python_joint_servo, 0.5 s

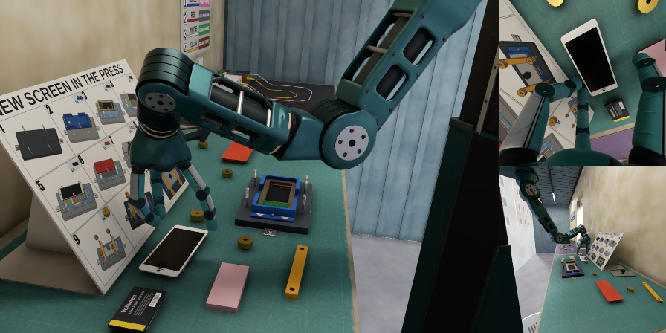R joints 4 25 90 -43 -107 -109, 507 -100 70, 0 -1 -100, 0 100 -1, 54, tips 0 -10 152, 73 42 153, -9 5 152. Torso joints 733. Base. Camera 599 518 408, -34 -87 -37, -94 34 5
arm.servo_j([0.063, 0.436, 1.571, -0.743, -1.860, -1.907])
arm.gripper.move(0.054)
arm.move_thumb(0.000, -0.010, 0.152)
arm.move_index(0.073, 0.042, 0.153)
arm.move_middle(-0.009, 0.005, 0.152)
torso.move(0.733)
base.move(0.000, 0.000, 0.000)

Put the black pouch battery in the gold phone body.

arm.servo_j([-0.164, 0.673, 1.117, -0.720, -1.841, -1.585])
arm.move_middle(-0.010, 0.005, 0.152)
